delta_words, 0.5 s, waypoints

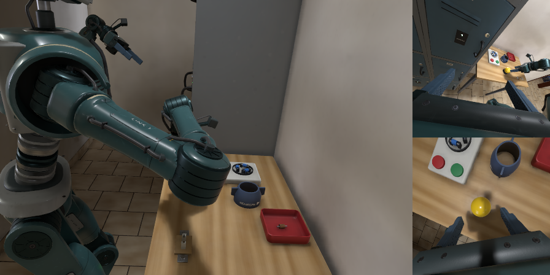R -2 430 743, 25 95 18, 61 -1 -80, 80. L -274 196 1193, 78 55 -28, -13 -29 -95, 110. Base. Camera 1386, 3 40 92, 100 -7 0

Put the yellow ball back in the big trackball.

R right 16 down 64 away 12 B500500500
